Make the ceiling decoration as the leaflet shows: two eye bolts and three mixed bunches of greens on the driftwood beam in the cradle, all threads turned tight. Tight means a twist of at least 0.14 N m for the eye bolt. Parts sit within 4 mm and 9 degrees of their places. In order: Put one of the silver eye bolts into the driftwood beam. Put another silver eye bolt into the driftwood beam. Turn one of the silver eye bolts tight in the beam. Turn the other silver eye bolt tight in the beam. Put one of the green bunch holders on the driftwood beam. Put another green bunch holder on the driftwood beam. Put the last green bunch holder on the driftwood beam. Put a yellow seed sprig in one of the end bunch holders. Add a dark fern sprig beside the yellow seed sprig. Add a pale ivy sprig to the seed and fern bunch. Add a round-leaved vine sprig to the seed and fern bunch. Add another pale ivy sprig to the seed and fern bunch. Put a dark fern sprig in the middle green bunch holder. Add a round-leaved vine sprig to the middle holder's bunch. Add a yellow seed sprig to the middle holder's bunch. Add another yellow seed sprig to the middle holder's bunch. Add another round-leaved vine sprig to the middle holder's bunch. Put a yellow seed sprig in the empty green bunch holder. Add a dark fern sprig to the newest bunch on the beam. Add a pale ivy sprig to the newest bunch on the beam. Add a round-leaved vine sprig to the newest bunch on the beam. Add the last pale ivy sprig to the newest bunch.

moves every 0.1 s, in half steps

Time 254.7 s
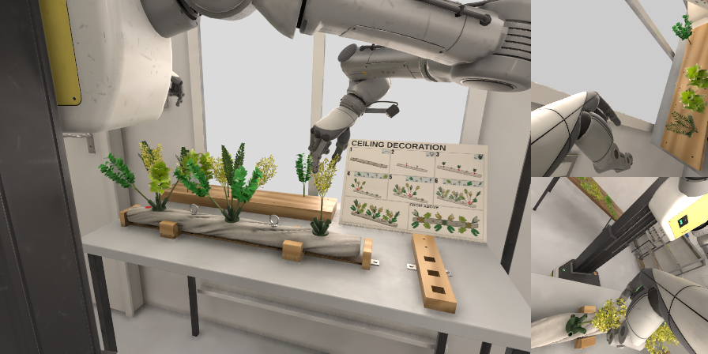C515 R538546441485597521418500442030t513517634i516578636m507548571r489545564e581486364 L410512556478595523424498436034t513484634i516415635m507453581r489457571e336473471

Rt499491500i500512500m500499506r500499505
Rt499490500i500513500m500500506r500499506
Rm500500505r500499505
Rt500498500
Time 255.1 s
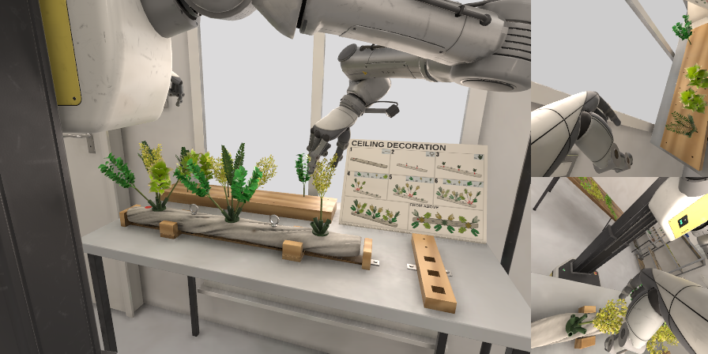C515 R538546441485597521418500442048t511506634i516593636m507547578r489544570e581486364 L410512556478595523424498436034t513484634i516415635m507453581r489457571e336473471

Rt500501500m500500502
Rr500500501
hold
R499486498t500501500
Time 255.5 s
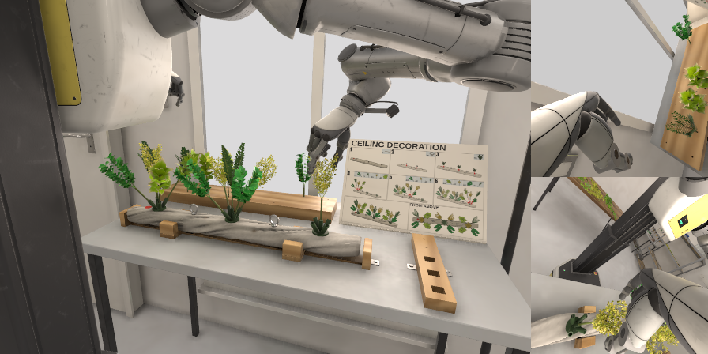C515 R538546441485597521418500442047t512507634i516593636m507547580r489544571e581486364 L410512556478595523424498436034t513484634i516415635m507453581r489457571e336473471

R497470499
R492450503
R484440508
R466446523
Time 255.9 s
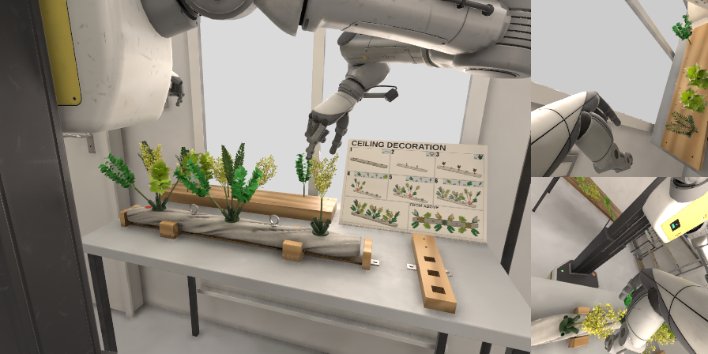C515 R536535443485597521418500443046t512508634i516594636m507547580r489544571e582481365 L410511556478595523424498436034t513484634i516415635m507453581r489457571e336472471

R448458539
R433472555
R421482566
R416488568500504500500
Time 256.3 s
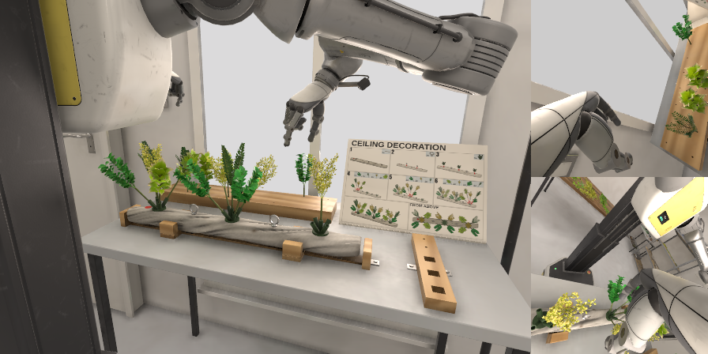C515 R522530455485597521418500443046t512508634i516594636m507547580r489544571e579487380 L410512556478595523424498436034t513484634i516415635m507453581r489457571e336473471

R414490568502510499500
R414492568503516501500
R416494568503520501500
R418496567503524501500
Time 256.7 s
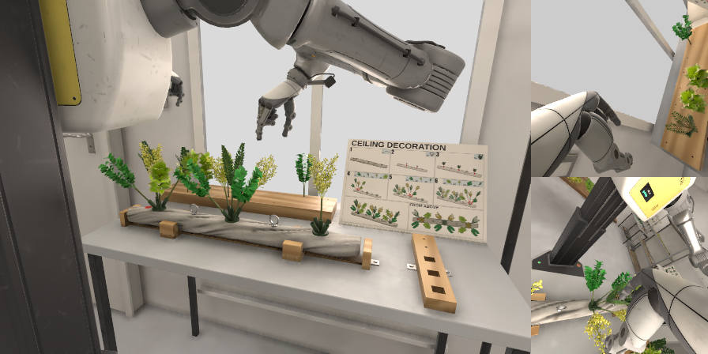C515 R505529470488597522412500453046t512508634i516594636m507547580r489544571e572494397 L410511556478595523424498436034t513484634i516415635m507453581r489457571e336472471

R416498570503524501500
R418500569503524501500
R418502569503524501500
R418504569503524501500
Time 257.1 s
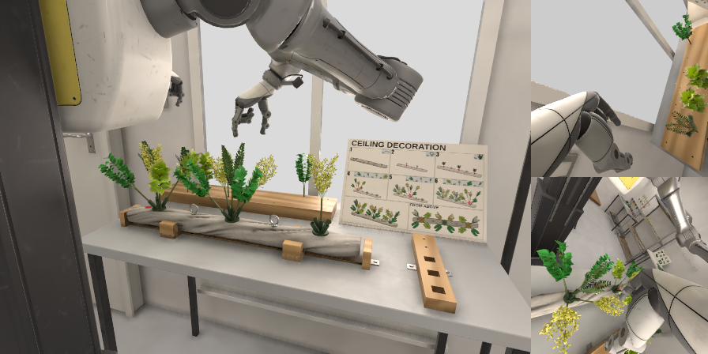C515 R488530485492597524405500468046t512508634i516594636m507547580r489544571e562499412 L410512556478595523424498436034t513484634i516415635m507453581r489457571e336472471

R420506568503524501500
R421506570504524501500
R421508570504524501500
R420510568503524501500
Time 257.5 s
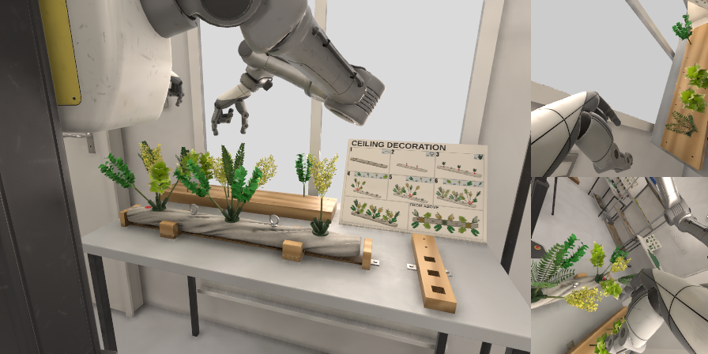C515 R473531499496597526402500482046t512508634i516594636m507547580r489544571e550503426 L410512556478595523424498436034t513484634i516415635m507453581r489457571e336472471

R422512568502524499500
R423514569504524499500
R423514569504524501500
R423516569504524501500
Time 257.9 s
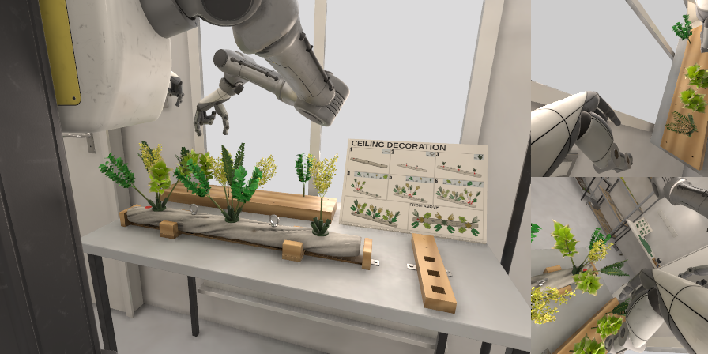C515 R457534514500597526400501499046t512508634i516594636m507547580r489544571e534504437 L410512556478595523424498436034t513484634i516415635m507453581r489457571e336472471

R424520569503526501500
R424524569503526501500
R424526569504524501500
R426532568504524501500
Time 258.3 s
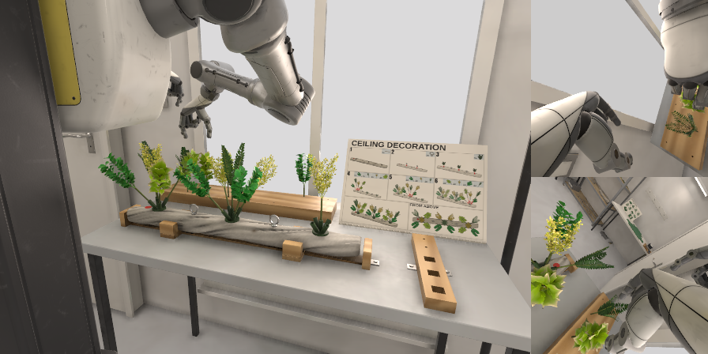C515 R438539531505596526402500519046t512508634i516594636m507547580r489544571e516504446 L410512556478595523424498436034t513484634i516415635m507453581r489457571e335472471

R429538565504524501500
R436548559504522501500
R448558550504518499500
R467566533
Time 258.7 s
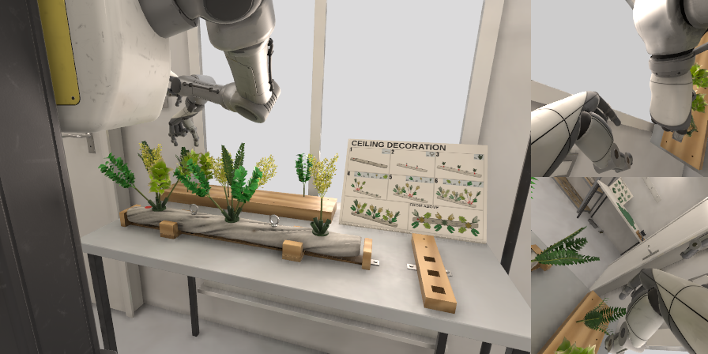C515 R426548542509596525405501531046t512508634i516594636m507547580r489544571e495503451 L409512556478595523424498436034t513484634i516415635m507453581r489457571e335472471

R483570519503506501500
R496570506
R504566499
R507548495
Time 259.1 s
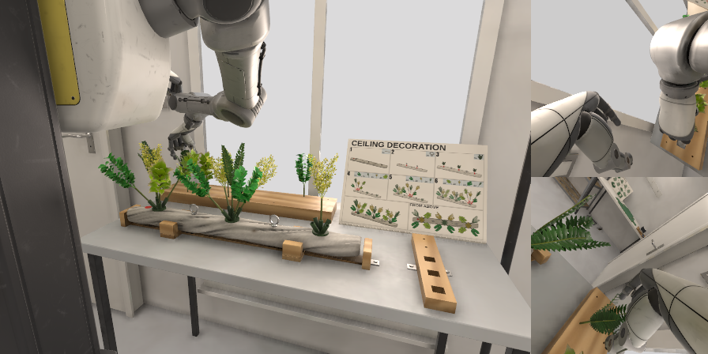C515 R423562545509596525406500534046t512508634i516594636m507547580r489544571e487506450 L410512556478595523424498436034t513484634i516415635m507453581r489457571e336472471

R504530494
R502514495
hold
R505498496
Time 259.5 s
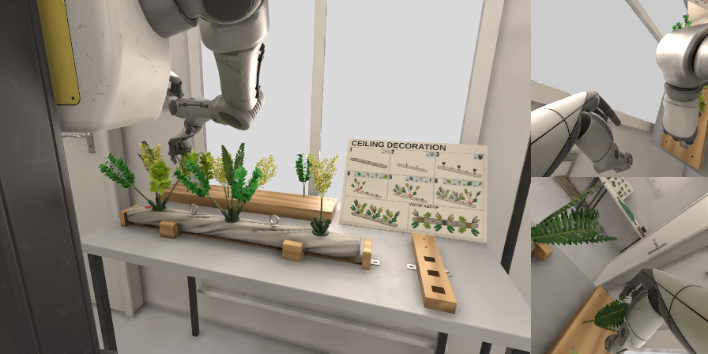C515 R423566545509596526406500534046t512508634i516594636m507547580r489544571e485507449 L409512556478595523424498436034t513484634i516415635m507453581r489457571e335472471

hold
hold
hold
hold
R504496494
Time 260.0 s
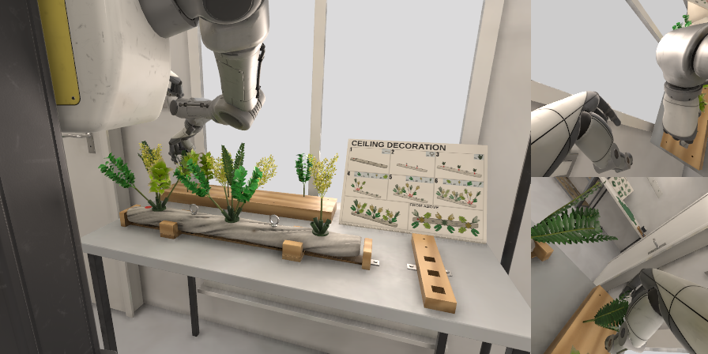C515 R424566545509596526406500534046t512508634i516594636m507547580r489544571e486508449 L409512556478595523424498436034t513484634i516415635m507453581r489457571e335472471

hold
hold
hold
Rt500501500 L492500490500498500500t500502500i500498500
Rt501504500i500497499 L476504481500496500500t499503500i500497500
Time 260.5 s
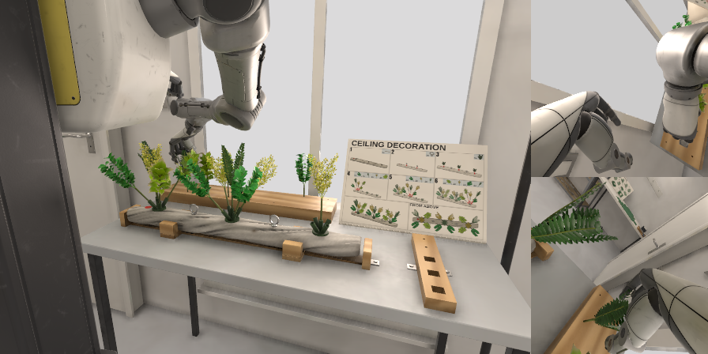C515 R424566545509596526406500534046t512508634i516594636m507547580r489544571e486508449 L409512556478595523424498435034t513484634i516415635m507453581r489457571e335473470

L454508465500494500500i500497500
Rt501504500i500496500 L433512454499490498500
Rt501503500i500494500 L419516446499488496500
Rt501503500 L416518442499488496500
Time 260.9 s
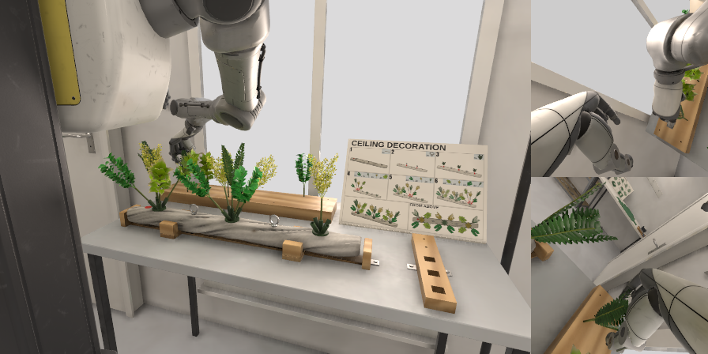C515 R424566545509596526406500534039t512513634i517589635m507547580r489544571e486508449 L396515547478595521428499430038t512487634i516412635m507453581r489457571e321475463

Rt501503500i500495500 L416518441499488498500e424502446
Rt500498500i499500500 L418518442497488499500e427496443
Rt500503500i500496500r500500499 L416518442497488497500e430494440
Rt500507500i501492500m500500496r500500497 L416518442497486497500e433494436
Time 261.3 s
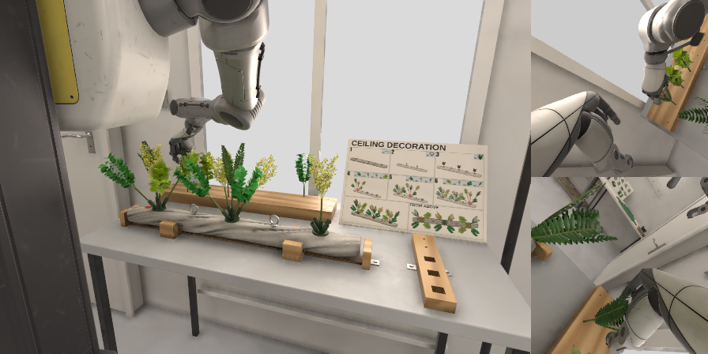C515 R424566545509596526406500534038t512513634i516586635m507547580r489544571e486507449 L378519536478596519434500425038t512487634i516412635m507453581r489457571e305474450

Rt500508499i501491499 L419518444497488499500e440488438
R502496495t500508499r500500497 L426516447497490499500
R502486495t500509499i500492499m500500497r500500497 L446510460497492499500
R503472497t500509499m500500497r500500497 L466506476498494501500
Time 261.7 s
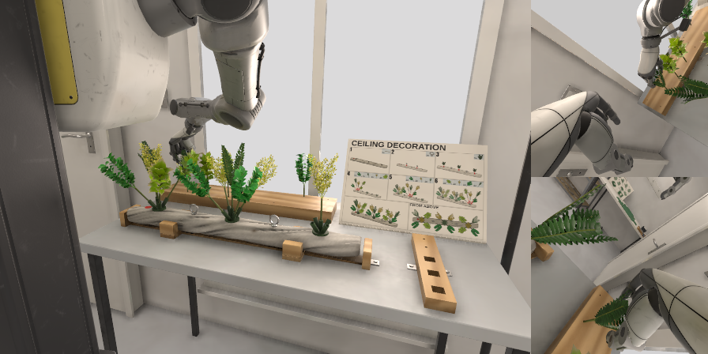C515 R424566544509596526406500534034t513515634i516583635m507547575r489544567e487508449 L363522525479596516440500420038t512487634i516412635m507453581r489457571e293471437

R504450499t500508500m500500497r500500497 L487502488
R504434501t500507500i501492499m500500497r500501497
R511420507
R520414514t500507499m500500497r500501497 L501496497
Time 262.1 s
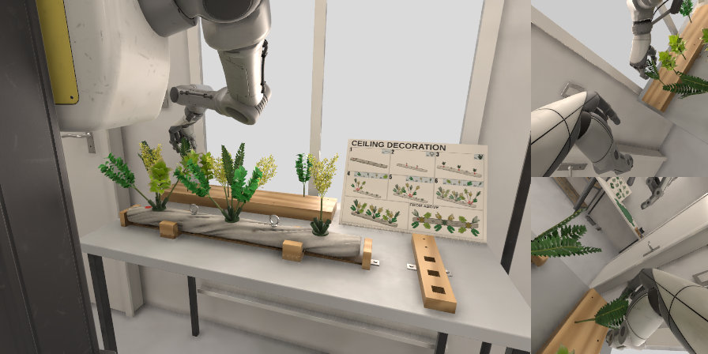C515 R425553546509596526406500534034t513515634i516583635m507547571r489544563e490504451 L361523524478596516441500419038t512487634i516412635m507453581r489457571e292471435

R535412526498502501500t500508499m500500497
R550418533498504501500t500509499i500491499m500501497r500501498
R563426535497506503500
R574434531496510506500
